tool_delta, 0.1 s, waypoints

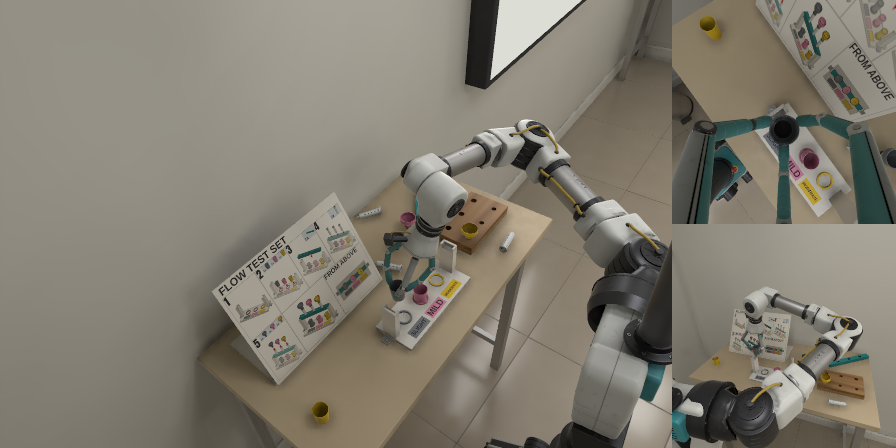R 45 956 749, -33 94 -2, 27 11 96, 36, tips 0 -24 199, 21 13 199, -21 12 200. Base. Camera 1133, -8 69 72, 99 11 0

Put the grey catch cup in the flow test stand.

R467540592502491488496t500501500i498498499m501499500 B500501500
